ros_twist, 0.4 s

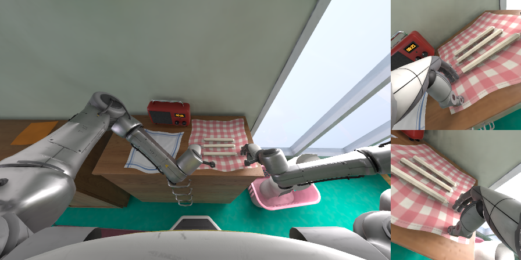R 466 -274 876, 1 5 -100, 100 -3 0, 48, tips 13 19 134, 25 82 136, 6 83 135, -11 83 131. L 463 -15 876, 0 -5 -100, -100 4 0, 48, tips 13 -19 134, 25 -82 135, 6 -83 135, -12 -84 131. Base. Head 0 50. Camera 135 -6 1529, 63 0 -77, 0 -100 0

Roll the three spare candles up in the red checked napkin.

right_twist: {linear: {x: 0.000, y: 0.000, z: 0.000}, angular: {x: 0.00, y: 0.00, z: 0.00}}
right_gripper: {position: 0.039}
right_thumb: {thumb_x: 0.003, thumb_y: 0.014, thumb_z: 0.002}
right_index: {index_x: 0.000, index_y: -0.014, index_z: 0.000}
right_middle: {middle_x: 0.000, middle_y: -0.011, middle_z: 0.001}
right_ring: {ring_x: 0.000, ring_y: -0.013, ring_z: 0.000}
left_twist: {linear: {x: 0.000, y: 0.001, z: -0.002}, angular: {x: 0.00, y: 0.00, z: 0.00}}
left_gripper: {position: 0.040}
left_thumb: {thumb_x: 0.001, thumb_y: -0.013, thumb_z: 0.000}
left_index: {index_x: 0.000, index_y: 0.013, index_z: 0.000}
left_middle: {middle_x: 0.001, middle_y: 0.011, middle_z: -0.001}
left_ring: {ring_x: 0.000, ring_y: 0.013, ring_z: 0.000}
cmd_vel: {linear: {x: 0.000, y: 0.000}, angular: {z: 0.000}}
head: {pan: 0.00, tilt: 0.00}
